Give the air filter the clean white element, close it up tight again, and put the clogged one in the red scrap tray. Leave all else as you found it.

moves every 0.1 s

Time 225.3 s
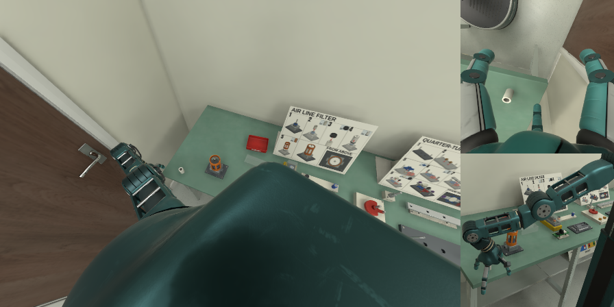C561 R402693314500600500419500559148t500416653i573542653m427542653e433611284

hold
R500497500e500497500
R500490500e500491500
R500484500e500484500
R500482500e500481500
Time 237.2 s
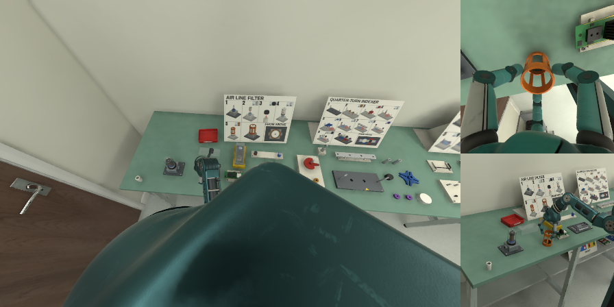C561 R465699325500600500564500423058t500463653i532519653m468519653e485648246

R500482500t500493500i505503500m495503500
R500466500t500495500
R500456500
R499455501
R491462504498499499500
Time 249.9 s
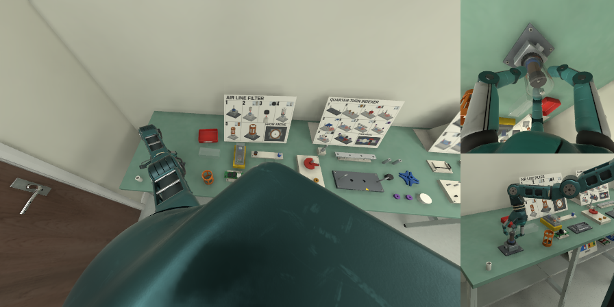C561 R411692343494597525478474594041t500471652i525514652m475514652e447613293

R501499501500443500500
R501499501500442500500
R501499502501442500500
R500499502501442500500
R500499502501442500500
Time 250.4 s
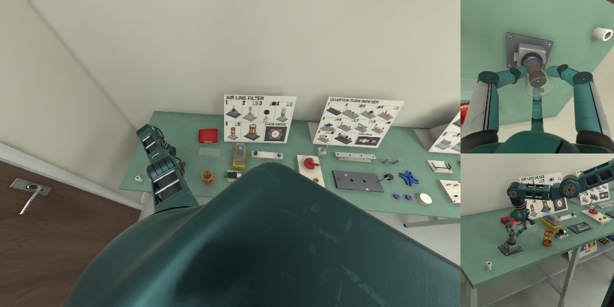C561 R411692344475597507407474527041t500471652i525514652m475514652e446613293

R499499502501442500500
R499499502501443500500
R499499502500443500500
R498499501500442500500
R498500501501442500500
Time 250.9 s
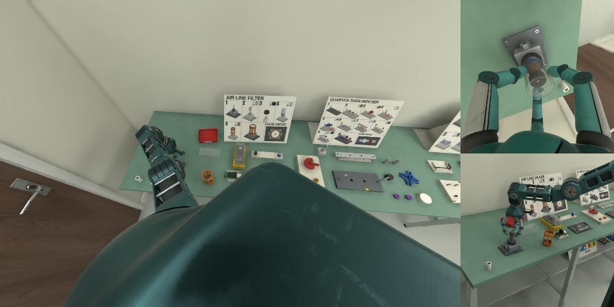C561 R411692344480597483424474441041t500471652i525514652m475514652e447615291

R498500501501442501500
R498499500500443501500
R498499500500443500500
R498500499500442500500
R498499499500446501500
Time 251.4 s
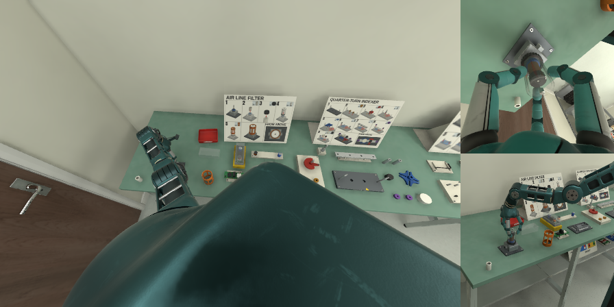C561 R411691344507597475524474406041t500471652i525514652m475514652e448618289

R499499500500466501500
R500500500500487500500
hold
hold
Rt500511496i486491494m514492494
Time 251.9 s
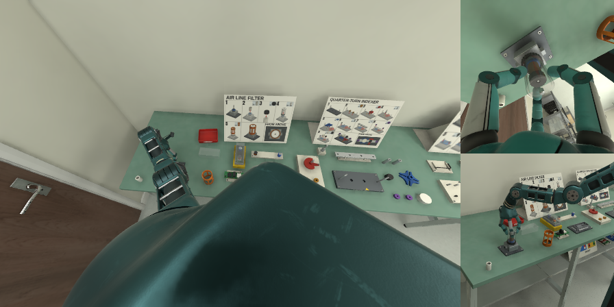C561 R411691344512597477543475413041t500471652i525514652m475514652e449619289

R500499500499502500500t500504499i495497499m505497499
R500499500499503500500t500499500i501500500m499500500
R500500500500507500500t500499500
R501500500500525500500t500498500i501501500m499501500
R502500499500545500500t500498500i501501500m499501500
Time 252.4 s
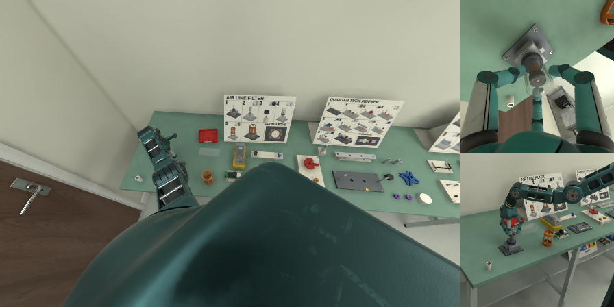C561 R411691344505597474519474405046t500468652i527516653m473515653e449619289

R502500500500556500500t500496500i503502500m497502500
R502500499500558500500
R502500499500558500500t500499500
R501500499500558499500
R501500499500557499500m499501500
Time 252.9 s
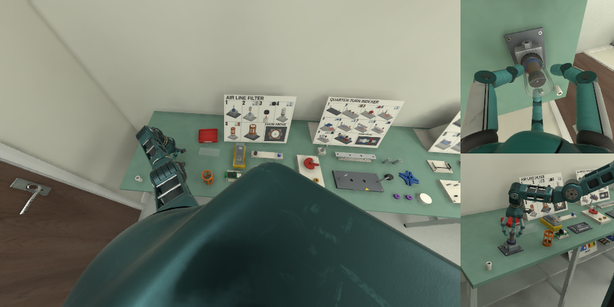C561 R411692344482597481434474430052t500465652i530517653m470517653e448617290

R500499499500557500500t500499500
R500500498500558500500
R501500498499558500500
R500499498499558500500
R500500498500558500500
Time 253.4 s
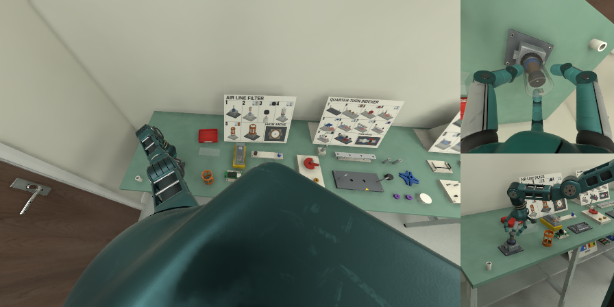C561 R411691344475597509409474534054t500465652i530517653m470518653e446614292

R499500499500557500500
R499500499499557500500
R499499500499558500500
R499500499500558500500
R499500500500558500500
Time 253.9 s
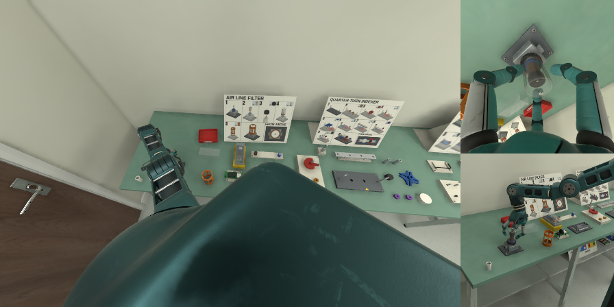C561 R411691343493597525474474593054t500465652i530517653m470518653e446612293

R499500500500558501500
R499499501500558501500
R499500501500557500500
R499500501500557500500
R499501501500558501500
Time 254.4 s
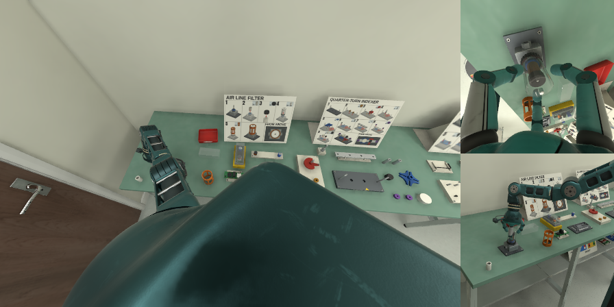C561 R410691344519596518569473568054t500465652i530517653m470518653e448615292

R500501502500558501500
R500499502500558500500
R500500501500557500500
R500500501501557500500
R500500502501558500500
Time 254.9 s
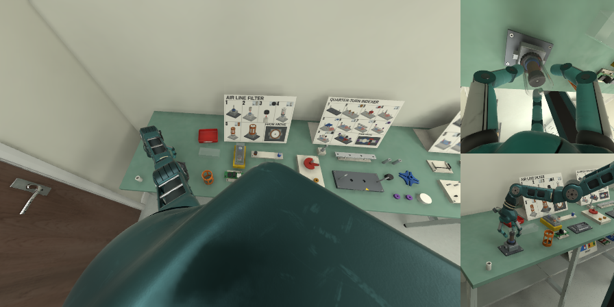C561 R411691344525596492593473473054t500465652i530517653m470518653e449618290

R500500502501554501500
R500500501500534501500
R500500500500513500500
hold
hold
hold
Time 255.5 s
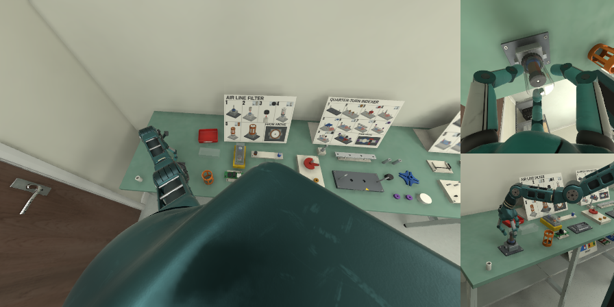C561 R411691344518597481567474430054t500465652i530517653m470518653e449619289

hold
R500500499500499500500t500505500i495497500m505497500
hold
R500500499500498500500t500505500i495497500m505497500
Rt500505500i495497500m505497500
R500500500500498500500t500502499i495497498m504498498
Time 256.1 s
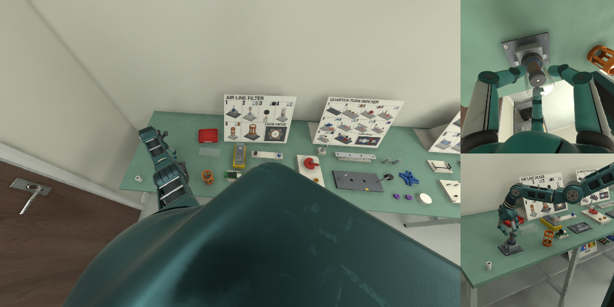C561 R411691344518597482569474432044t500469653i526515653m474515653e449619289

R500500500500494500500t500508497i488493495m511494495
R500500499500475500500t500514495i481489491m518490492
R499500498500454500500t500515494i480488490m519489491
R499500498500444500500
R500499498500442500500
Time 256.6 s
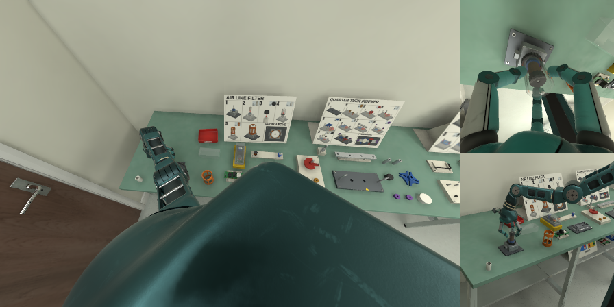C561 R411691344526597498596474489041t500471652i525514652m475514652e449619289

R500499498500442500500t500514495
R501499498499442500500
R501499498499442499500
R501499498500442499500
R501499499500443500500
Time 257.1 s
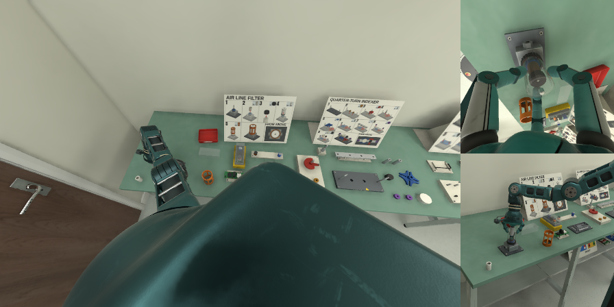C561 R411691343517596520564474572041t500471652i525514652m475514652e449616291

R502499499500443500500
R502499500500442500500
R502499500500442499500
R501499500500443499500
R501499501500443499500
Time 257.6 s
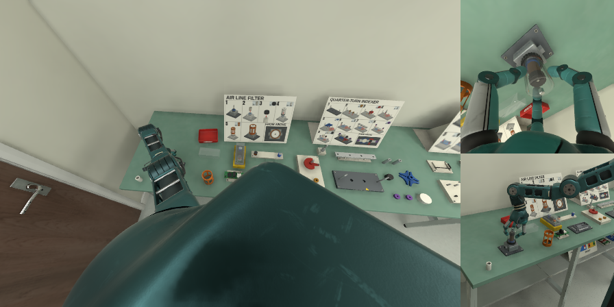C561 R411691343491597524469474591041t500471652i525514652m475514652e447613293

R501499501500442500500
R501499501501442500500
R500499502501442500500
R500499502500442500500
R499499502500442500500
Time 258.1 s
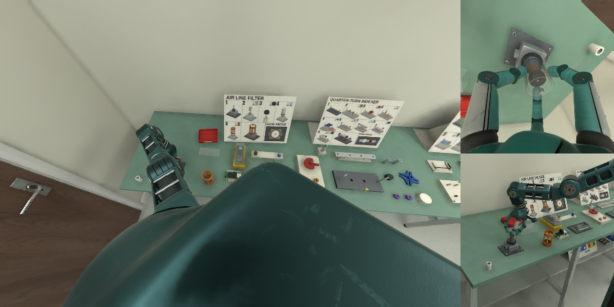C561 R411691344474597501404474508041t500471652i525514652m475514652e446613293

R499499502501442500500
R499499501501442500500
R498499501501442500500
R498499501500442500500
R498499501500443501500
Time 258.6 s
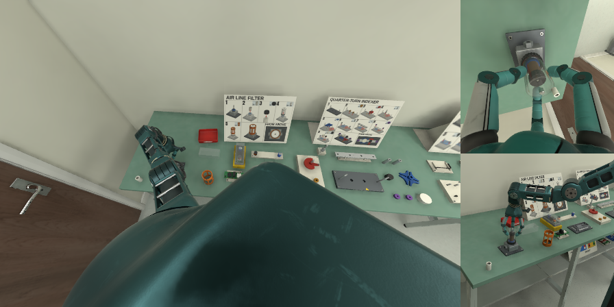C561 R411691344487597478446474420041t500471652i525514652m475514652e447616290

R498500500500443501500
R498499500500443501500
R498499499500442500500
R498500499500446500500
R499499500500466501500
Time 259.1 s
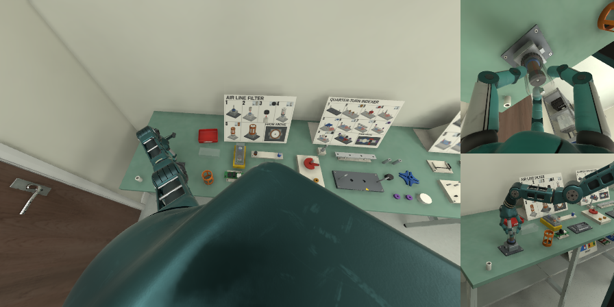C561 R411691344511597476538474411041t500471652i525514652m476514652e449619289

R500499500500487501500
hold
hold
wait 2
Rt500507498i490494496m509494497
R500499500500501500500t500501500i500500501m501500500
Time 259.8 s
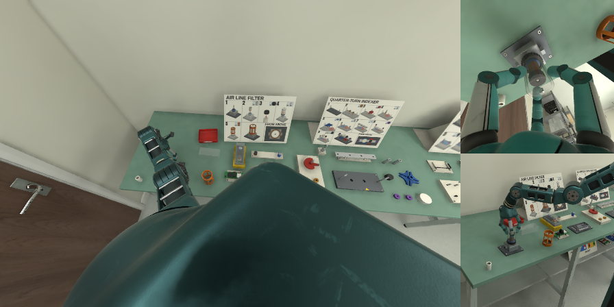C561 R411691344511597477543475413042t500470652i525515653m475514652e449619289

R500500500500503500500t500499500i501500500m499500500
R500500500500506500500t500499500i501501500m499501500
R501500499501522500500t500498499i501501499m499501499
R501500499503539501500t500497499i502501499m498501499
R502500498506547500500t500497500i502501500m498501500
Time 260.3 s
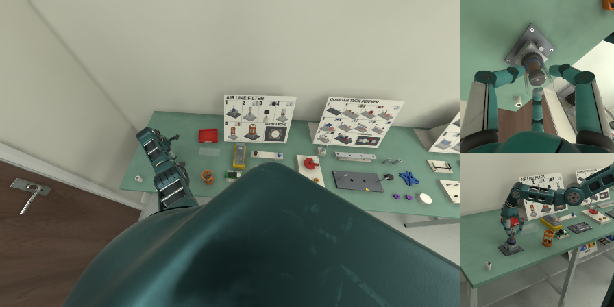C561 R411691344501597478505478403048t500467651i528516652m472516652e450621287

R501500498509548499500i503502500m497502500
R500500498510549497500
R499500498510548496500
R499500499508541495500
R499500500505533495500
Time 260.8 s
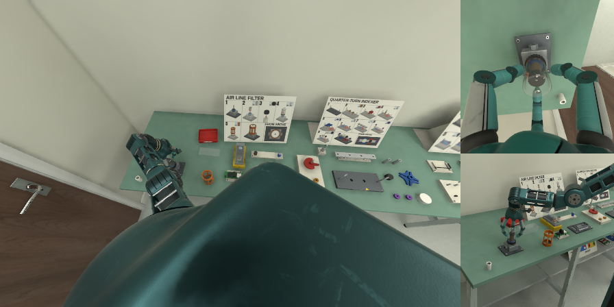C561 R411691344496600496431495428053t500465652i530518653m470517652e445620284

R499500500504529495500
R500499500503521496500
R500499499501510498500t500499501
hold
hold
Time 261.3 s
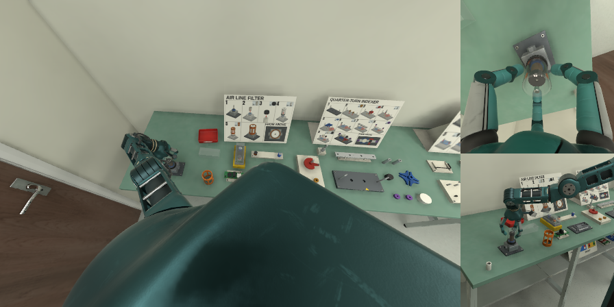C561 R411691344500600500415500447054t500464653i531518653m470517652e438610289

hold
hold
R500500501500499500500t500504500i497498500m502499501
R500500501500498500500t500506500i496497500m503498501
Rt500506500i496497500m504498500
R500500500500499500500t500506500i496497500m505497500
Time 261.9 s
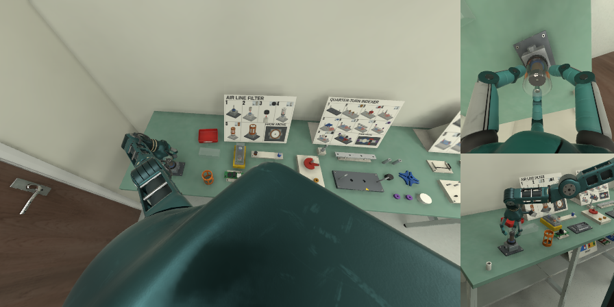C561 R411691344500600500416500446046t500469653i527516653m472516653e438610289

R500500500500498500500t500501500i496497500m505497500
R500500499500495500500t500500499i499500500m505497500
R500500499500483500500t500506498i495497498m505497498
R500500500500470500500t500513496i488493495m511494495
R500500499500461500500t500518493i481489491m517490491
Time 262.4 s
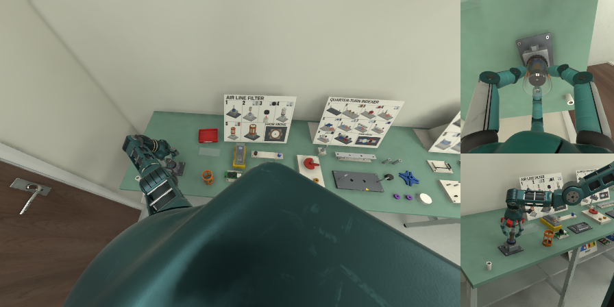C561 R411691344500600500427500432042t500471653i526515653m475514653e443619284

R500500499500455500500t500518493i480488490m519489490
R500500499500452500500m518489491
R500499499500451501500
R500499499500451501500i481488491
R500498499500451501500
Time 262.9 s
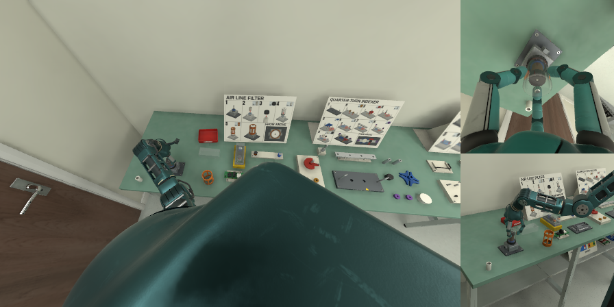C561 R411691343501600499502499400040t500472652i525514652m476514652e454632275

R501497500501460501500
R501497501501480501500
R500498500
hold
hold
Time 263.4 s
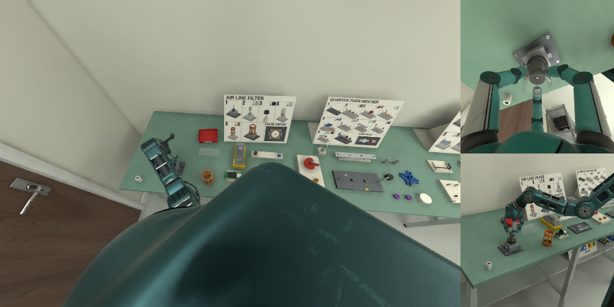C561 R411690344500600501545501411040t500472652i525514652m476514652e458634275

hold
hold
R501494500
R500488500
R500480500500502500500
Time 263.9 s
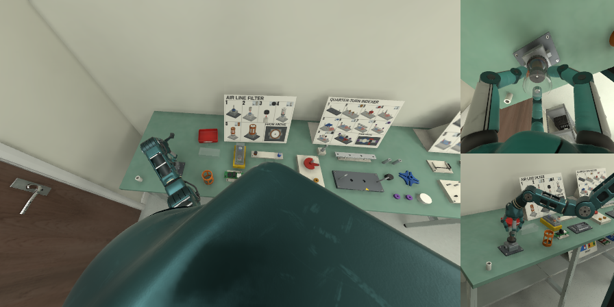C561 R411687344500600500544500410040t500472652i525514652m476514652e458634275

R499472500500504500500
R500465501500505500500
R501462499499505499500
R505465494499506499500i481488491m518489491
R511471488500508500500i481488491m518489491
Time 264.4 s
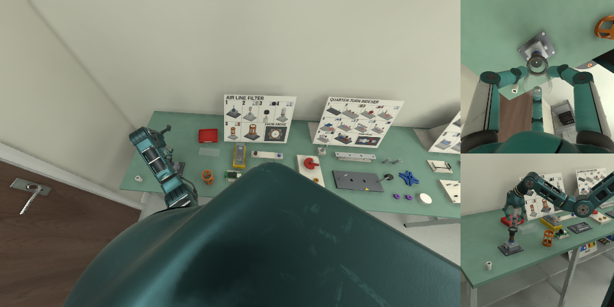C561 R412670343500600500536500407040t500472652i525514652m476514652e456632276

R522486478500508500500i481488491m518489491
R530499470499509500500i481488491m518489491
R536506464499510499500i481488491m518489491
R537508463500510499500i481487491m518489491
R534514465499509499500i481487491m518489491
